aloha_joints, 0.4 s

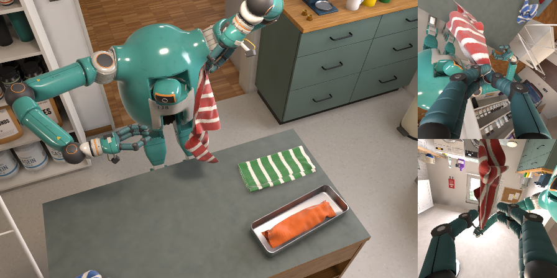R joints 75 91 -75 107 16 57 -30, 414 -164 1172, 2 100 0, -97 2 -23, 32, tips 0 -25 145, 12 24 147, -12 24 147. L joints 138 56 -86 60 -27 99 -8, 418 68 1403, -10 -57 -81, 54 -72 44, 0, tips 0 4 145, 12 -2 147, -12 -3 146. Torso joints 484. Base. Camera 1264 -240 2101, -62 22 -76, 34 94 -1
[2.404, 0.974, -1.504, 1.040, -0.468, 1.730, -0.135, 0.00, 0.000, 0.004, 0.145, 0.012, -0.002, 0.147, -0.012, -0.003, 0.146, 1.307, 1.580, -1.306, 1.872, 0.277, 0.991, -0.526, 0.26, 0.000, -0.025, 0.145, 0.012, 0.024, 0.147, -0.012, 0.024, 0.147, 0.484, 0.000, 0.000, 0.000]

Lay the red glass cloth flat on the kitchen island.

[2.370, 0.909, -1.462, 0.938, -0.449, 1.846, -0.281, 0.00, 0.000, -0.022, 0.129, 0.012, 0.020, 0.135, -0.012, 0.018, 0.135, 1.302, 1.574, -1.285, 1.915, 0.282, 0.938, -0.574, 0.26, 0.000, -0.025, 0.145, 0.012, 0.024, 0.147, -0.012, 0.025, 0.147, 0.484, 0.000, 0.000, 0.000]
